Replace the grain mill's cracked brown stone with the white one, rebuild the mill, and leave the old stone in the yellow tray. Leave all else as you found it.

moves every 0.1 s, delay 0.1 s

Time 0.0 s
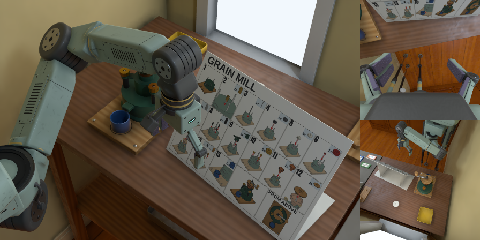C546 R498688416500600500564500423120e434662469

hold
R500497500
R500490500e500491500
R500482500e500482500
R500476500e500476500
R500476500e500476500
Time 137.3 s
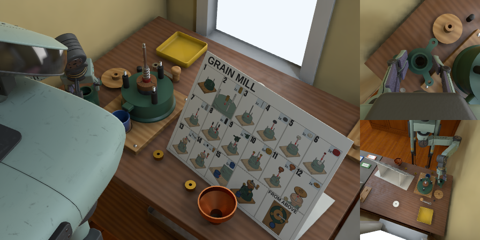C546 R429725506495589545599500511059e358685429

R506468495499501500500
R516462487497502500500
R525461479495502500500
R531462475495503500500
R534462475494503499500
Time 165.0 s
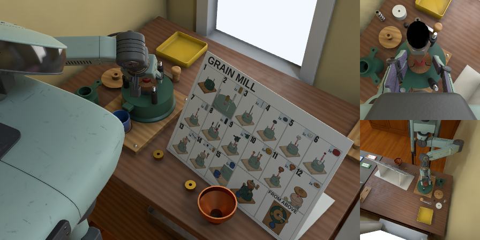C546 R476714502508584554599500485058e381666459

hold
hold
hold
hold
hold
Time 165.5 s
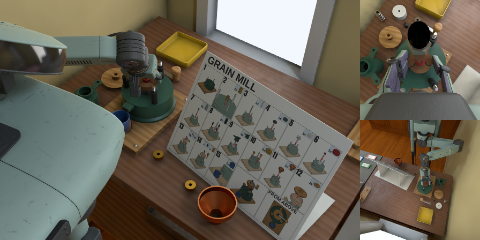C546 R476714502508584554599500485057e381666459

R500494500
R500488500
R500480500
R500474500
R500466501
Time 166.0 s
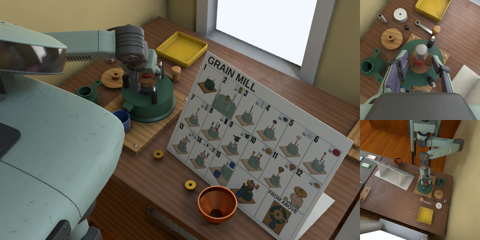C546 R476709502508584554599500485057e381664459

R500462500
R500459500
R500458500e505485498
R500459500
R501458500
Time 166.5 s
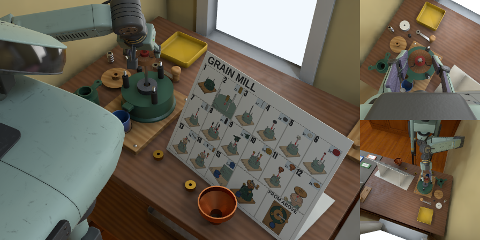C546 R476689502508584554599500485057e383656457

R500460500
R500460500
R500467500
R500476501
R500488501
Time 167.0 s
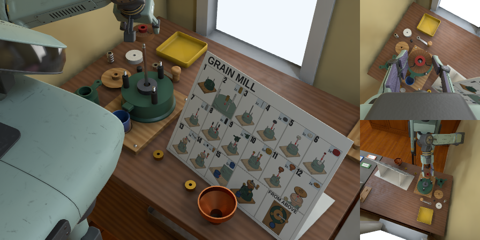C546 R476670502508584554599500485057e386648455

R500495500
hold
R500499500
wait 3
R502504505500501500500
R505510512
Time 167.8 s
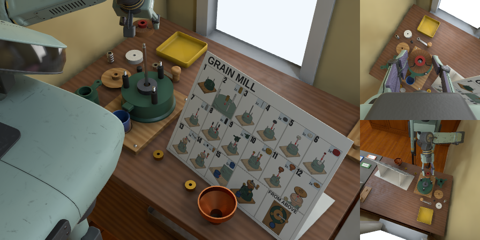C546 R476668502508584554599500485057e387647455

R509518523
R512524532500501500500
R514528537500502500500
R515530539500502500500
R516532541501502500500
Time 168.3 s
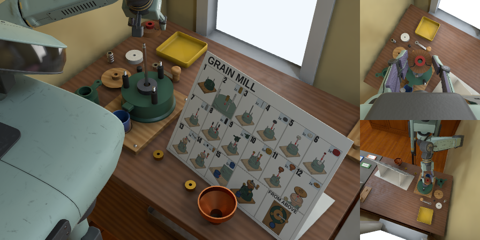C546 R481677514509584553599500483057e391651461

R516531540501502500500
R516532540501502499500
R516531541501502499500e517522518
R515531541501502500500e519523518
R516532541501502500500
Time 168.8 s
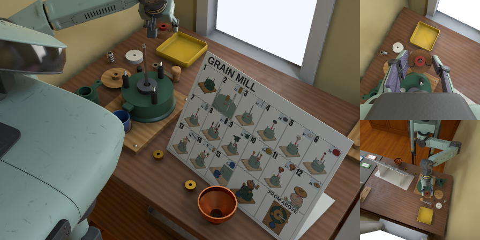C546 R489694535511584553598500480057e400660470

R516532541501502500500
R516531540
R516531541500502499500
R516532540
R513533535501502500500
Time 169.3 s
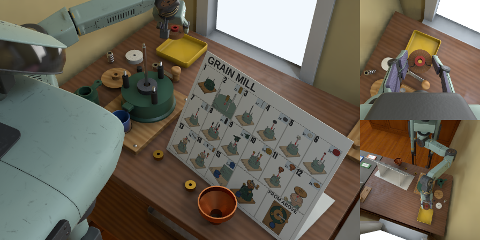C546 R497710556512584552597500477057e412670478

R511532529
R507527518
R503520508
R500509502
R500504500
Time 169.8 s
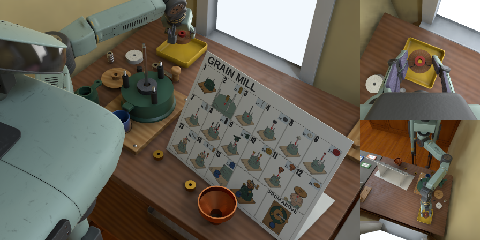C546 R502725568513584553597500475057e421678482

R500501500
hold
hold
hold
R500507500
R499516499
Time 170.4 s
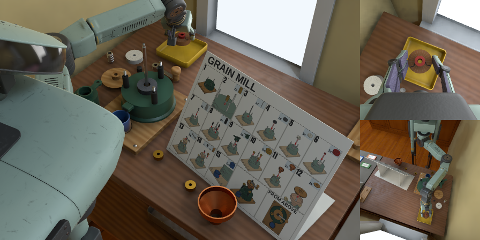C546 R502726568513584553597500475057e421679482

R499522499
R500520500
R500516500500500499500
R500512500
R499506500
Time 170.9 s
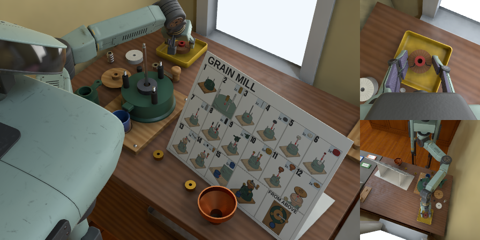C546 R501735568513584553597500475057e420683482

R500503500500500500513
hold
hold
hold
hold
